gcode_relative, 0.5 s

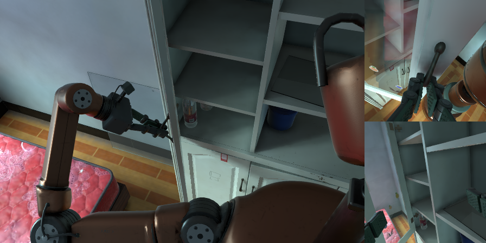R 362 -86 1579, 53 85 -7, 85 -52 11, 138. L 229 458 1471, 38 -58 -72, -84 -55 0, 9. Camera -264 126 2228, 56 29 -78, 37 -92 -8

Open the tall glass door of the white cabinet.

T1 G91 G1 X-0.3 Y0.3 Z0.1
T2 G91 G1 X-18.8 Y106.9 Z0.0 A0.2 B-0.1 C9.7 S0.4
